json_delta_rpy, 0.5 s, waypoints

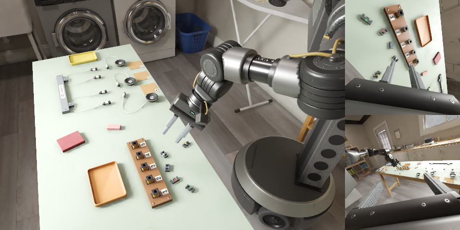R 439 -96 315, 15 98 -14, 99 -15 -3, 110. L 463 592 93, 46 33 -83, 87 5 50, 37. Camera 258 1101 654, 28 -70 -66, -93 -37 0

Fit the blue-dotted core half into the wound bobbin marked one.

{"right": {"position": {"x": 0.0, "y": -0.3, "z": 0.0}}, "left": {"position": {"x": -13.8, "y": 34.3, "z": -22.4}, "rotation": {"roll": -37.9, "pitch": -3.3, "yaw": 51.0}}}
